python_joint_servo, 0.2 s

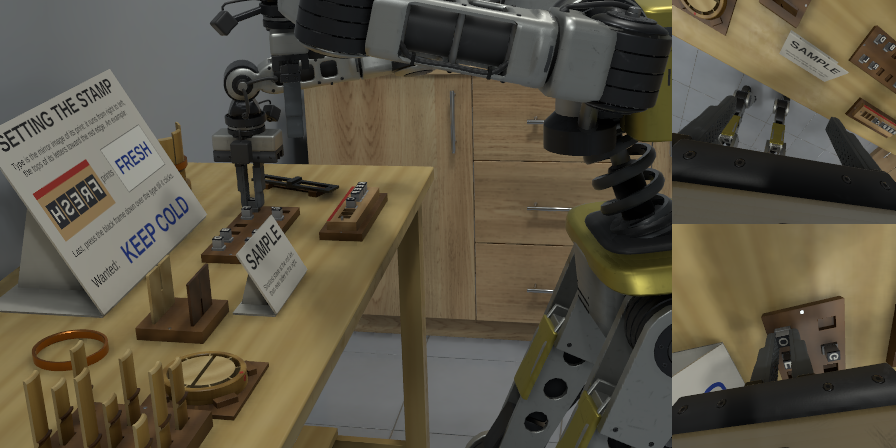R joints 50 56 -51 65 -111 84 -70, 483 -464 816, 0 0 -100, -96 29 0, 14. L joints 103 1 -87 83 -77 95 -98, 397 -74 1058, 0 0 -100, 0 -100 0, 110. Torso joints 414. Base. Camera 384 1370 1427, -2 -94 -34, -100 4 -6
right.servo_j([0.869, 0.971, -0.896, 1.131, -1.937, 1.469, -1.229])
right.gripper.move(0.014)
left.servo_j([1.804, 0.018, -1.518, 1.441, -1.346, 1.655, -1.702])
left.gripper.move(0.110)
torso.move(0.414)
base.move(0.000, 0.000, 0.000)

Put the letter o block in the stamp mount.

right.servo_j([0.881, 1.030, -0.879, 1.238, -1.911, 1.529, -1.182])
right.gripper.move(0.009)
left.servo_j([1.804, 0.018, -1.518, 1.442, -1.346, 1.655, -1.701])
